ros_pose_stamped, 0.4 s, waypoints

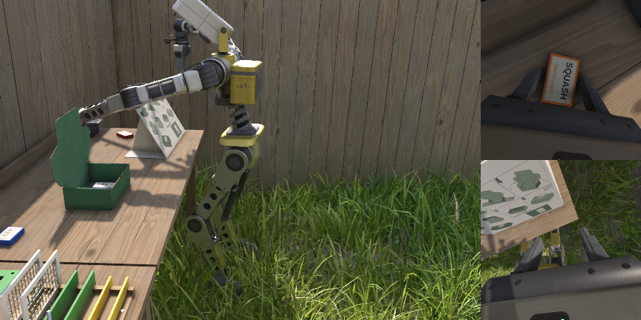R 310 -221 1111, 0 0 -100, 1 -100 0, 63. L 689 216 800, 50 -29 -82, -50 -87 0, 68. Base. Camera -494 1942 1483, 21 -91 -35, -97 -23 2
right_pose: {position: {x: 0.3100, y: -0.2211, z: 1.1115}, orientation: {x: -1.000, y: -0.004, z: -0.002, w: 0.001}}
right_gripper: {position: 0.0634}
left_pose: {position: {x: 0.6894, y: 0.2156, z: 0.8005}, orientation: {x: 0.921, y: -0.244, z: 0.292, w: 0.078}}
left_gripper: {position: 0.0682}
base: {forward: 0.0000, left: 0.0000, turn_left: 0.000}

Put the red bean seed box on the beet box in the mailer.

right_pose: {position: {x: 0.3100, y: -0.2210, z: 1.1115}, orientation: {x: -1.000, y: -0.004, z: -0.002, w: 0.001}}
left_pose: {position: {x: 0.6894, y: 0.2163, z: 0.7998}, orientation: {x: 0.921, y: -0.244, z: 0.293, w: 0.077}}
left_gripper: {position: 0.0462}
base: {forward: -0.0001, left: 0.0000, turn_left: 0.000}
